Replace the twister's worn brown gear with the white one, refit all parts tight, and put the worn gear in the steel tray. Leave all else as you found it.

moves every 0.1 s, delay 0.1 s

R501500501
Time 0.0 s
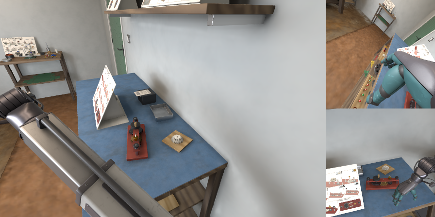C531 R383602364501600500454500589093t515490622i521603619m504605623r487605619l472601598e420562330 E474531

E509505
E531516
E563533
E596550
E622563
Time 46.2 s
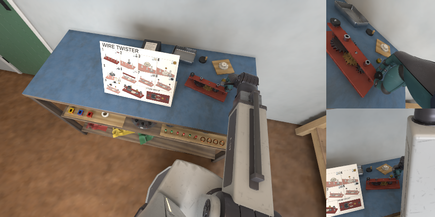C563 R592685379501600498511502599018t515530621i524563623m506564623r492527566l484530557e584630329 E534563

R502499500501444502500
R502499501501441502500
R502499501500441502500
R502499501500441501500
R502499501500441501500
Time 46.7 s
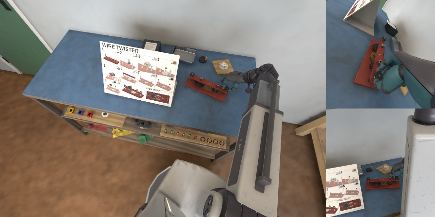C563 R592685379501600500418501558018t515531621i524564623m507564623r492527566l484530557e605631341 E534563

R501499501499442502500t499507498i499496499m500496498l500501500
R501499501498442501500t499500500i500499500m500499500r500500501l501500500
R501499501499454501500t500499500i500501500m500501500r500500501l500500501
R501499501499477501500m500501500r500500501l500499500
R502499500499507500500t500499500i500501500m500501500r500500499
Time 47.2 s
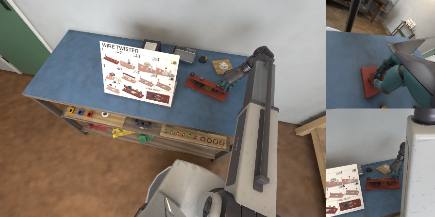C563 R592685379500600501406500467021t515529622i524565623m506565623r492527567l484530557e609631367 E534563

R502499499499537500500t500499500m500502500
R501500499499554501500t500496500i500504500m500504500
R501500499500559501500t500497500m500504500
R501500500500559500500r500501503l500501504
R501499500501559500500t500499500r500502505l500500505
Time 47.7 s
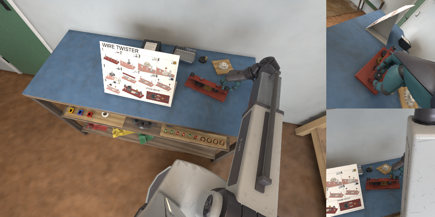C563 R593685379500600499410500543029t515526622i524569623m507569623r492527567l484530557e610631352 E534563

R501499499501560499500r500501505l499501509
R501500499501559499500r499503506l499501506
R500500500501557499500r499502505l499501504
R500499500501553499500r499502504l500501502
R500499500501550499500r500501503l500501505
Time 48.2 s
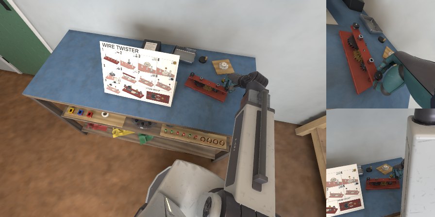C563 R593685379500600498496502600030t515525622i524570623m507570623r491531575l482531566e592630330 E534563

R500500500501549499500
R500500501500549499500
R500500501500552499500
R501499501500556498500
R502499501499559498500
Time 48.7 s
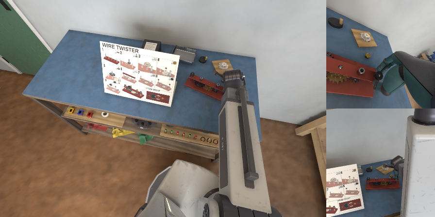C563 R593685379498600499579502561030t515525622i524570623m507570623r492532578l482532570e572630333 E534563

R501500501499558499500m500498500
R501500501499559499500t500503500i500496500m500495500
R501499501498558499500t500504500i500495500m500494500
R501499501498542499500t500504500i500495500m500494500
R501499501498518500500t500504501i500495500m500495500
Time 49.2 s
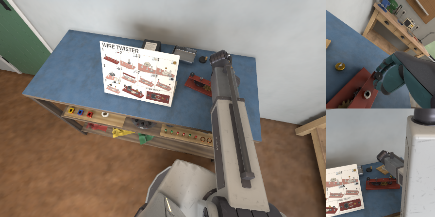C563 R593685379500600500592500460023t515528622i524566623m507565623r492532578l482532570e564631360 E534563

R501500500499504500500t500501500i499499500m500498499
Rt501507497i499497499m499495497r500499497l500500499
Rt502513495i499495498m499493496r500499496l501499497
R501500500500483501500t502515495i499494498m499492497r500499496l502499496
R501500500500459501500t501513496r500499496l502500496
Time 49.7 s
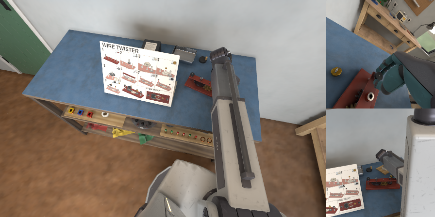C563 R593685379500600499590500456019t515529621i524564622m506564623r492531576l482531568e565631365 E534563

R501499499500445500500r500499496l502500496
R501499500501441500500t500514496i499494499r500499496l501499496
R501500500501441500500r500499496l501499496
R501500500501441500500r500499496l500499496
R501500500501444501500t499513496r500499496
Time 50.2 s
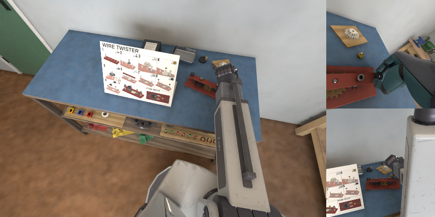C563 R593685379500600497584502554018t517530621i523564623m505563623r492529571l484530561e567630340 E534563

R502500499502448501500r500499496l500500498
R502500500502450501500t498512496m500492497r500499496l500501499
R502499500501451501500
R502499500501451501500r500500497l500501499
R502500500501447501500
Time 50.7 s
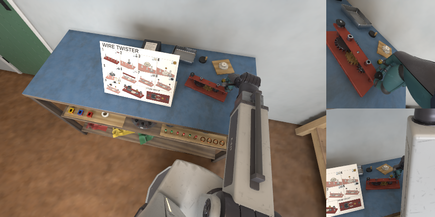C563 R592685379501600498503502600018t516530621i523564623m505563623r492528566l483531558e585630329 E534563

R502499500501444502500
R502499501500441502500r500501498
R502499501500440502500
R502499501500441502500
R502499501499441501500t498510497i500495499m501494498
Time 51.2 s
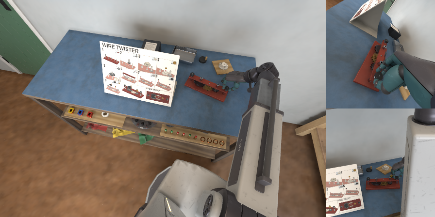C563 R592685379501600500414501551018t516530621i523564623m505563623r492529564l483531557e606631343 E534563

R502499501499441501500t499504499i500498500m500498499
R502499501499444501500t500499500i499500500m499500500r500499500
R501499501499463501500i499501500m499500500r500499500
R501499501498488501500t500499500m500501500
R501500500499519500500t500499500i500500499
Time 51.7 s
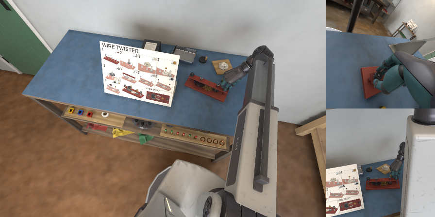C563 R592685379499600500406499466022t516528622i523566623m505564623r492528565l483531557e609631369 E534563

R502500499499545500500t500497500i500503500m500503500r500501500
R501499499500557500500t500496500i500504499m500504500
R501499500500559500500
R501500499500560500500m500503500r499500503l500500505
R501500499501559500500t499500500i500501500m501502500r499501507
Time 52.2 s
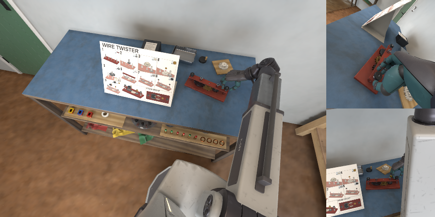C563 R592685379500600498414501550029t516525622i523570622m505569623r493529565l483531557e609631350 E534563

R501500499501560500500r499501505l499501509
R501499499501559499500r500501503l500501506
R500499500501555499500r500501503
R500499500501552499500r500501503l500501502
R500500500501550499500r499501503l500501502
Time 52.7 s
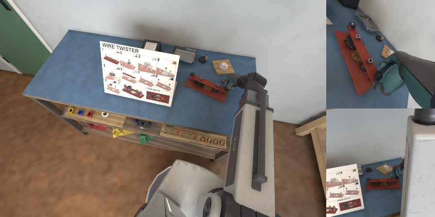C563 R593685379499600498504502600030t515525622i523570623m506570623r492530573l482532565e590630330 E534563

R500500501501549499500r499501503l500501502
R500500501500550499500l500501502
R501499501499554498500r500500502
R501499501499557498500
R501499501500559498500l500500501
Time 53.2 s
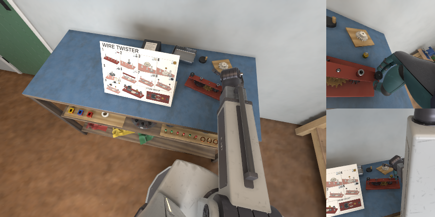C563 R593685379499600498584502554030t515525622i523570623m506570623r491531577l482533568e571630335 E534563

R501500501500559499500l500499503
R501499501499559499500
R502499501498559499500t500502500m500497499
R501500501498559500500t500504500i500497500m500494499
R501500501498553500500t500504500i500494500m500495500
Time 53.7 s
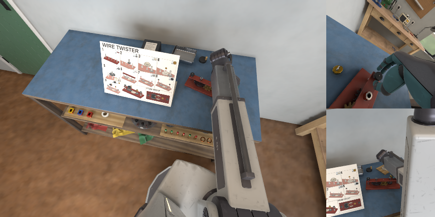C563 R593685379500600500586500449029t515526622i523570623m506569623r491531578l482532570e565631362 E534563

R501499501498533500500t500504500i500492500m500496500
Rt500504500i500497500m500496500
Rt501500500i500501500m500499500
Rt501506498i500499499m500497498r500500498l501500499
R501500500500495500500t501510497i499496499m500495498r500499496l502499496
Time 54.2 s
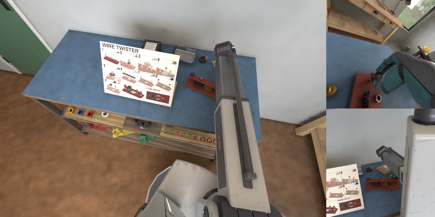C563 R593685379500600499559499420022t515529622i523566623m506565623r491531578l482532570e571631375 E534563

R501500500500473500500t501507498i500497500m500496499
R501500499500452501500t501508498i500496500m500495499r500499496l502500496
R501500499501443501500t501509497i500496499m500494498r500499496l502500496
R502500500501441500500t500511497i499495499r500499496l501499496
R502500500501441500500t500512496m500494498r500499496l501499496
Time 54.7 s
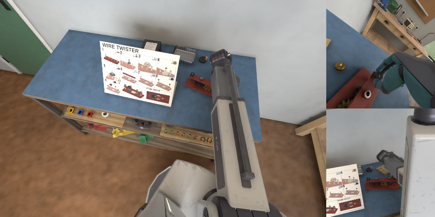C563 R593685379499600498597501478019t516530622i524564623m506564623r491530573l483531564e565631361 E534563

R501500500501441500500t500513496i499495499m500494498r500499496l501499496
R501500500501441500500r500499496
R501500500502443500500r500499496l500500498
R502500500502445501500t499513496r500499496l500501499
R502500500502450501500
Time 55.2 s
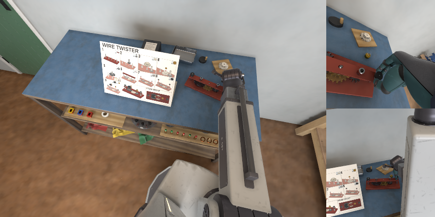C563 R592685379500600497564502577018t516531622i523564623m506564623r492528568l484530559e571630334 E534563

R502500500501451501500r500500496l500501499
R502500500501451501500
R502500501501450502500
R502500501501446502500
R502499501501443502500
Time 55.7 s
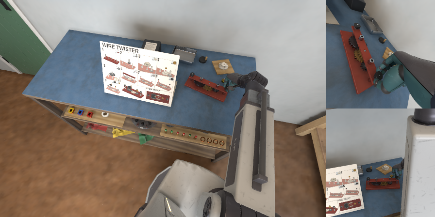C563 R592685379502600498475502597018t516531622i523564623m506564623r492528565l483531557e591630330 E534563

R502499501500441502500
R502499501500441502500
R501499501500441502500
R501499501499441501500t499507497i500497499m500496498
R501499501499441501500t500501500i500499500m500499500r500500499
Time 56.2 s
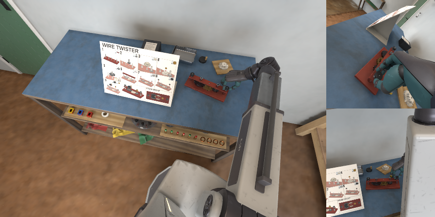C563 R592685379501600501402501522019t516531622i524564623m506564623r492528565l483531557e610631351 E534563

R501499501499450501500t500499500i500501500m500501500r500500501
R501499501498473501500r499500500
R501499500498500501500t500499500i500501500m500501500r500500499
R502500499499531500500i500501500m500502500r500500499
R501500499500551500500t500496500i500504500m500504500
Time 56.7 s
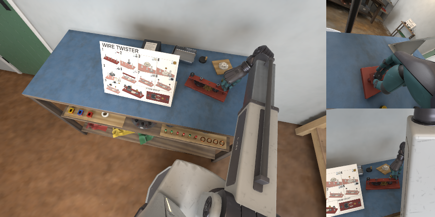C563 R593685379500600500403500476022t516529622i524566623m506566623r492528566l483531557e610631368 E534563

R501499499500558500500i499504500m500504500
R501499500500559500500r500500501
R501500500501560500500t499499500i500501500m500502500r500500503l500500502
R501500499501560500500r500502509l499500509
R501499499501559500500l499500506
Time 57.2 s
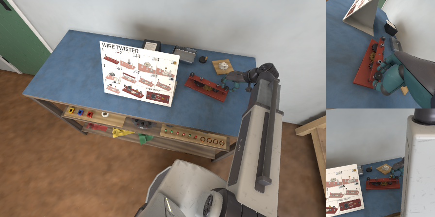C563 R593685379500600498434502575030t516525622i523570623m506570623r492528568l483531558e606631342 E534563

R501499500501557499500r499502507l500501509
R500500500501554499500r499502504l500502507
R500500500501551499500
R500499500501549499500r500501501
R500499501500549499500
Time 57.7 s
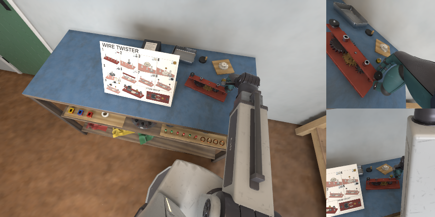C563 R593685379499600498529502596031t515525622i524570623m506571623r491532578l482532569e584630329 E534563

R500500501500551499500
R501500501500555498500l500500501
R501500501499558498500
R501499501499559499500
R501499501499560499500t500503500i500497500m500496500
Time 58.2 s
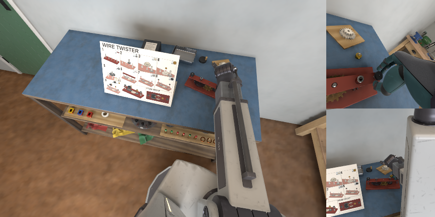C563 R593685379499600499597502526031t515525622i524570623m506571623r491532578l482532570e567630341 E534563

R501499501498560499500t500505500i500495500m500494500
R501499501498545499500
R501500501498522499500t500504500i500495500m500494500
Rt500500499m500498500
R501500500t501506498m500497498r500499499l501500500
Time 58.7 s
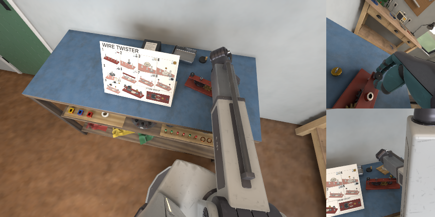C563 R593685379500600499588499453021t515528622i524565623m507565624r491532578l482532570e565631364 E534563

Rt502512496i499496499m499495497r500499496l501499497
Rt502516495i499494498m499493497l502499496
R501500500500496500500r500499496
R501500500500476501500i499493499m500492498r500499496l502500496
R502500500501454501500r500499496l501499496
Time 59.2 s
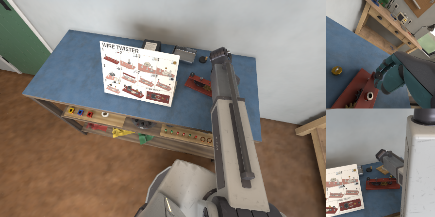C563 R593685379500600498591499460018t515530621i524564623m506564623r491531575l483531566e565631364 E534563

R502500499501444500500r500499496l501499496
R501500500501441500500i499494498r500499496l501499496
R501500500501441500500t500514495m500494497r500499496
R501500500501442501500r500499496l500500498
R502500500501445501500r500499496l500501498
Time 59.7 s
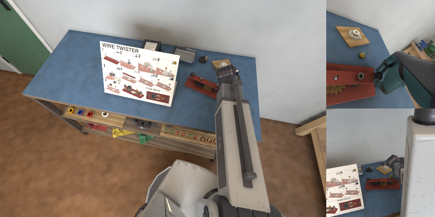C563 R593685379500600497580502560018t516531621i524564623m506563623r492529569l484530559e568630339 E534563

R502500500502449501500t499513496r500500496
R502499500502450501500
R502499500501452501500r500500497l500500499
R502500501501450501500
R502500501501446502500
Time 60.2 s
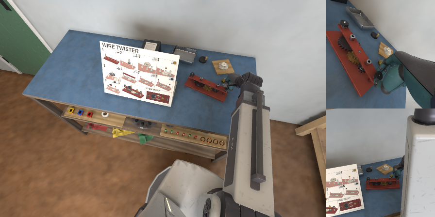C563 R593685379501600498497502600018t516531621i524564623m506564622r492528566l483531557e586630329 E534563

R502499501501443502500
R502499501500441502500
R501499501500440502500
R501499501500441501500t498513496r500501498
R501499501499441501500t499509497i499496499m500496498
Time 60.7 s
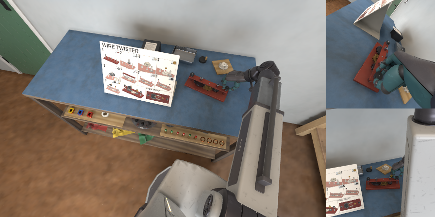C563 R592685379501600500410501545018t516530621i524564623m506563622r492528565l483531556e607631345 E534563

R501499501499441501500t500502500i500499500m500499500r500500499
R501499501499448501500t501500500i500501500m500501500r500499501
R501499501498470501500t500499500
R501499500498498501500i500501500m500501500
R502499499499528500500t499499500i500501500m500501500
